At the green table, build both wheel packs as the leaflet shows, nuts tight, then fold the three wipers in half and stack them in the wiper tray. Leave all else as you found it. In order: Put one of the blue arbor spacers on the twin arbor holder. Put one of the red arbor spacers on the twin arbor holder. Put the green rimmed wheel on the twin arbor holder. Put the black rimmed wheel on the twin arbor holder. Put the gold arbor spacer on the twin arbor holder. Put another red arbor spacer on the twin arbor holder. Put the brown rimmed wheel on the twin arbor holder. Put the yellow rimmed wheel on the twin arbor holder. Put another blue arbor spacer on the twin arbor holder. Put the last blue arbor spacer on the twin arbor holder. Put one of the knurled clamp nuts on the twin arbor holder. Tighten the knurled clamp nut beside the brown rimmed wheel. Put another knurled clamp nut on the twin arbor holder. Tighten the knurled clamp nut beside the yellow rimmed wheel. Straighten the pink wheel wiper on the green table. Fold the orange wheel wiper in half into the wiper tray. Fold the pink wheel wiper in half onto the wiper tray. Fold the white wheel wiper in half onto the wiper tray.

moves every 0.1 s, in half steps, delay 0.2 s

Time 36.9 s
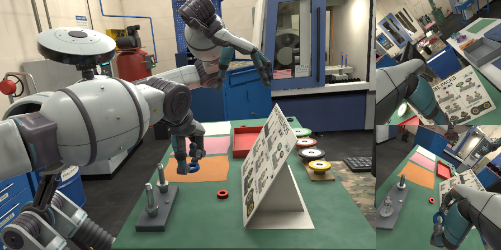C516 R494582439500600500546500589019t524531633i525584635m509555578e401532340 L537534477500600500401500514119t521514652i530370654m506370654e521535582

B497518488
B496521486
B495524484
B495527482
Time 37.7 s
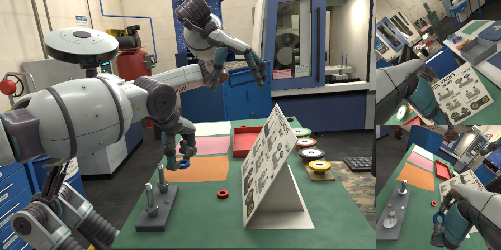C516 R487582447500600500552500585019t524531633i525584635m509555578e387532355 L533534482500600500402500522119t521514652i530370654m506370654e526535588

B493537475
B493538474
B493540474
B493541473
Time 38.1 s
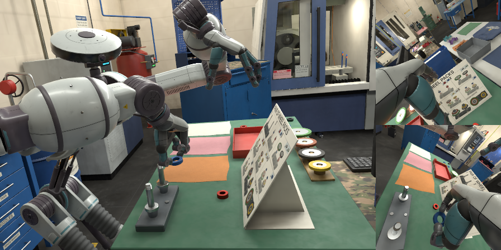C516 R482582455500600500558500581019t524531633i525584635m509555578e376532370 L530534486500600500404500528119t521514652i530370654m506370654e530535592

B492541472
B492541472
B492541472
B493541473
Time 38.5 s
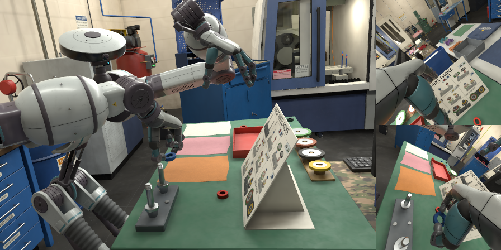C516 R477582464500600500564500577019t524531633i525584635m509555578e364532388 L527534492500600500407500536119t521514652i530370654m506370654e535535597

B493540473
B493539474
B493538475
B493537476
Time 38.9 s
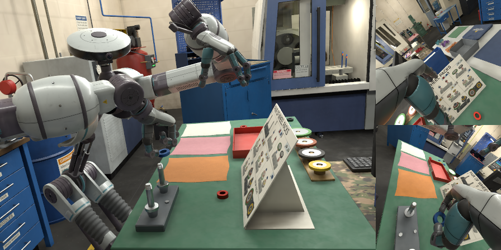C516 R472582473500600500570500571019t524531633i525584635m509555578e353532406 L524534497500600500410500543119t521514652i530370654m506370654e541535601

B493535476
B494533478
B494530480
B495528481
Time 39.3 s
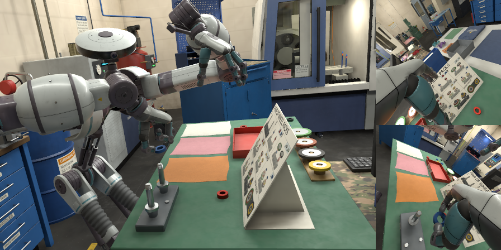C516 R468582482500600500575500566019t524531633i525584635m509555578e345532424 L522534502500600500413500550119t521514652i530370654m506370654e546535605

B495525483
B496523485
B496520487
B497516489
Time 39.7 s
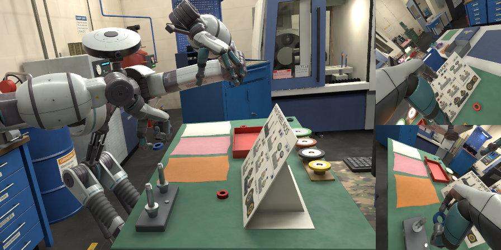C516 R466582489500600500579500562019t524531633i525584635m509555578e340532438 L521534506500600500416500554119t521514652i530370654m506370654e551535607

B497513491
B498510493
B498506495
hold
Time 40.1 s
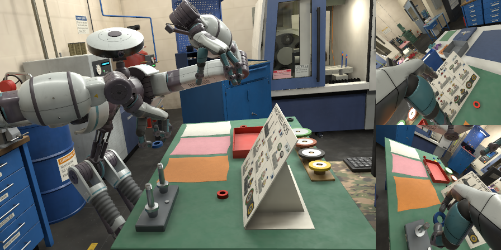C516 R465582494500600500581500559019t524531633i525584635m509555578e337532447 L521534509500600500418500557119t521514652i530370654m506370654e553535609

hold
hold
hold
hold
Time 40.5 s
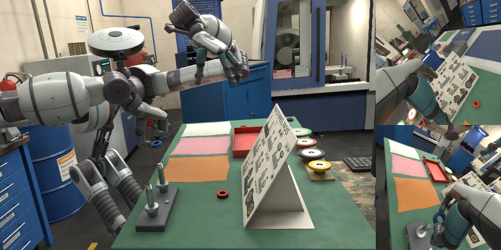C516 R464582495500600500581500558019t524531633i525584635m509555578e336532449 L520534509500600500418500558119t521514652i530370654m506370654e554535609

hold
hold
hold
R500506500499500501500
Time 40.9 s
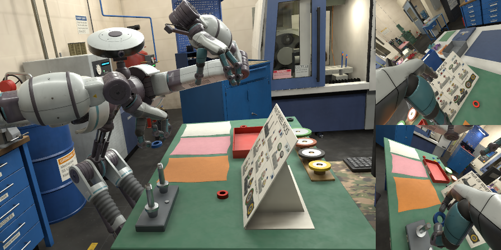C516 R464582495500600500581500558019t524531633i525584635m509555578e336532448 L520534509500600500418500558119t521514652i530370654m506370654e554535609

R500510500497500503500
R500518503495500506500
R502524504493498507500
R502530504494498510500
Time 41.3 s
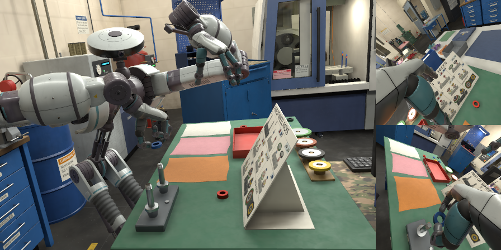C516 R464583495499600500581501558019t524531633i525584635m509555578e337531448 L520534509500600500418500558119t521514652i530370654m506370654e554535609

R502534504492498512500
R502536504489498512500
R500536503491500510500
R500532503495500506500
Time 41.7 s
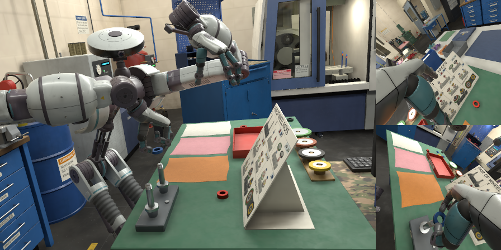C516 R464589495492600495580510559019t524531633i525584635m509555578e342528447 L520534509500600500418500558119t521514652i530370654m506370654e554535609

R500526500
R500520500
R500514500
hold
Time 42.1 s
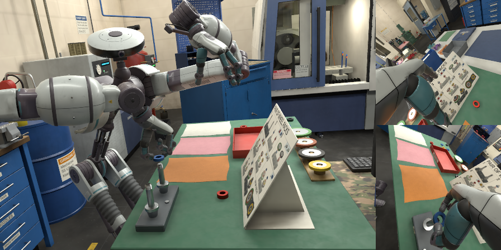C516 R464596495487599490579516559019t524531633i525584635m509555578e347525446 L520534509500600500418500558119t521514652i530370654m506370654e554535609

R500502500
hold
hold
hold
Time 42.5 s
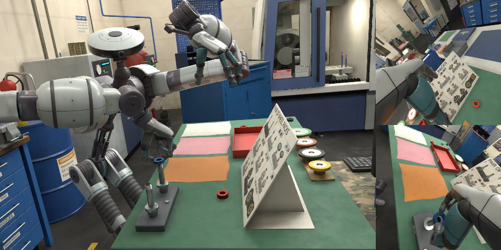C516 R464598495487599490579516559019t524531633i525584635m509555578e347526446 L520534509500600500418500558119t521514652i530370654m506370654e554535609

R500502500
R500504500
R500504500
R500504500
R500504500
R499506501
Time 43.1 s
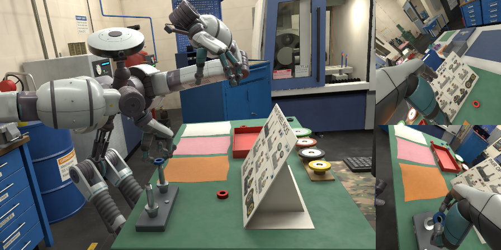C516 R464598495487599490579516559019t524531633i525584635m509555578e347526446 L520534509500600500418500558119t521514652i530370654m506370654e554535609

hold
R500504500
R501504499
R500506500
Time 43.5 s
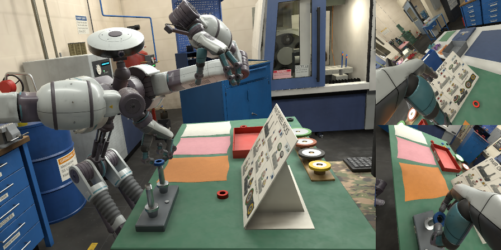C516 R464600496487599490579516559019t524531633i525584635m509555578e347526446 L520534509500600500418500558119t521514652i530370654m506370654e554535609

R500506500
R500508500
R500500500
hold
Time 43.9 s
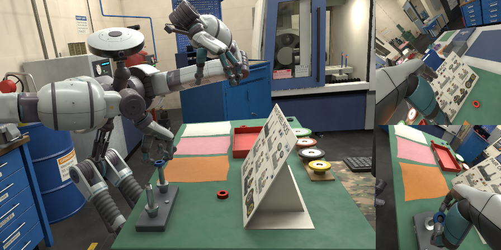C516 R464600496487599490579516559019t524531633i525585635m509555578e347526446 L520534509500600500418500558119t521514652i530370654m506370654e554535609

hold
hold
hold
hold
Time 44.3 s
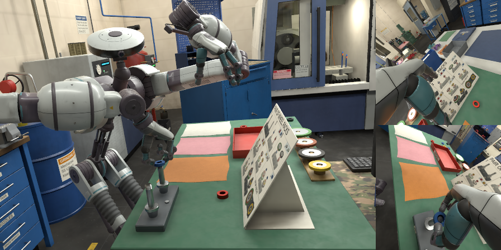C516 R464600496487599490579516559019t524531633i525585635m509555578e347526446 L520534509500600500418500558119t521514652i530370654m506370654e554535609

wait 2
R499502499501500501500
R499506499
R500508500
R500508500
R500508500
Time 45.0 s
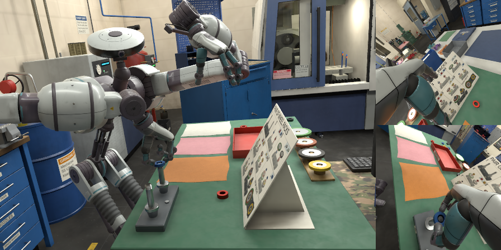C516 R464601495487599491579516559018t524531633i525585635m509555578e347526446 L520534509500600500418500558119t521514652i530370654m506370654e554535609

R500508500
R500508500
R500510500
R500510500
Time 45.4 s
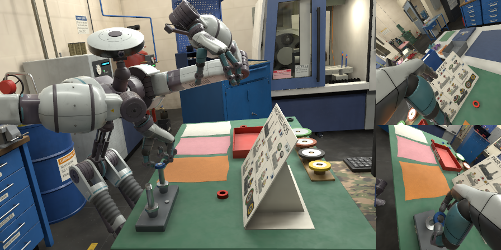C516 R464603495487599491579516559018t524531633i525585635m509555578e348527446 L520534509500600500418500558119t521514652i530370654m506370654e554535609

R500510500
R500508500
R500508500
R500510500
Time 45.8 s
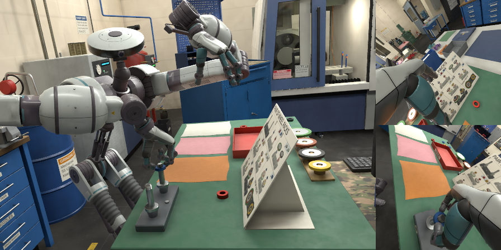C516 R464605495487599491579516559018t524531633i525585635m509555578e348527446 L520534509500600500418500558119t521514652i530370654m506370654e554535609

R500510500
R500508500
R500506500
hold
